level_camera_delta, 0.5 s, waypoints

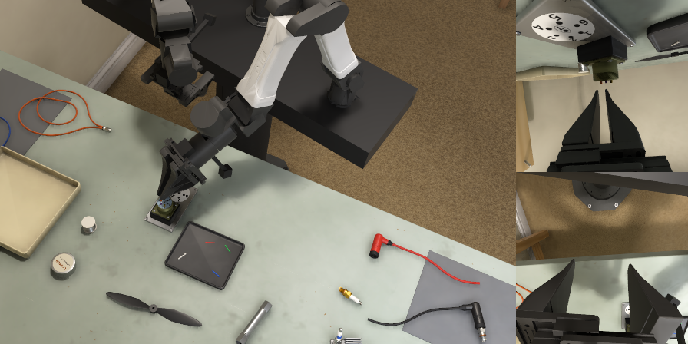R -67 1115 993, 3 100 3, 83 -1 -56, 75. L -108 1153 720, -74 41 -53, 58 -1 -81, 10. Camera 1225, 6 82 56, 100 -8 0

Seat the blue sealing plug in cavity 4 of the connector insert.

R500500500 L499489500499500503500
